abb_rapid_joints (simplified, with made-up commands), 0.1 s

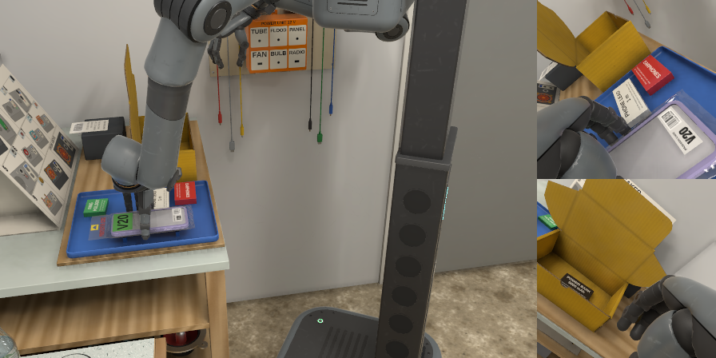R joints -9 32 -20 133 27 -73 3, 446 -173 1041, 0 1 -100, 85 52 0, 36, tips 16 21 124, 26 73 125, 6 73 124, -15 73 121. L joints 42 76 -107 89 21 18 33, 420 348 848, 1 1 -100, -53 85 0, 85, tips 16 5 124, 28 -96 125, 6 -97 124, -17 -97 121. Torso joints 849. Base. Camera -192 1213 1490, 31 -82 -47, -94 -35 -1
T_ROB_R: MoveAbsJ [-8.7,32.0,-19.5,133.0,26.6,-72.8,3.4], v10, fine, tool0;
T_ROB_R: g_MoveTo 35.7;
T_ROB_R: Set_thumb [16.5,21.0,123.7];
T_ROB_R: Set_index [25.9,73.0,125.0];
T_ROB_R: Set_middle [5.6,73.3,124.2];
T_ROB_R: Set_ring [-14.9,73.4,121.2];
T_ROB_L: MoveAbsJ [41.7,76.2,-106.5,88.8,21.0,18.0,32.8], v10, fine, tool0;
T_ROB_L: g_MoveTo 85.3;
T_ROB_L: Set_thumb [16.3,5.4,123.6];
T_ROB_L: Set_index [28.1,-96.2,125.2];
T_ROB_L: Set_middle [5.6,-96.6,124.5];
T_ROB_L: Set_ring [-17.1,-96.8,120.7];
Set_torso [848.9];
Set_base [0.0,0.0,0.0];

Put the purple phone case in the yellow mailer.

T_ROB_R: MoveAbsJ [-8.8,32.0,-19.4,133.2,26.6,-72.8,3.4], v10, fine, tool0;
T_ROB_R: g_MoveTo 35.6;
T_ROB_R: Set_thumb [16.6,20.8,123.7];
T_ROB_R: Set_index [25.5,72.5,125.0];
T_ROB_R: Set_middle [5.6,73.3,124.7];
T_ROB_R: Set_ring [-15.4,73.9,121.2];
T_ROB_L: MoveAbsJ [37.1,80.9,-98.9,98.5,23.2,10.0,31.6], v400, fine, tool0;
T_ROB_L: g_MoveTo 70.4;
T_ROB_L: Set_thumb [16.6,-9.0,125.3];
T_ROB_L: Set_index [27.5,-90.3,126.1];
T_ROB_L: Set_middle [5.6,-92.0,124.6];
T_ROB_L: Set_ring [-17.1,-92.8,121.7];
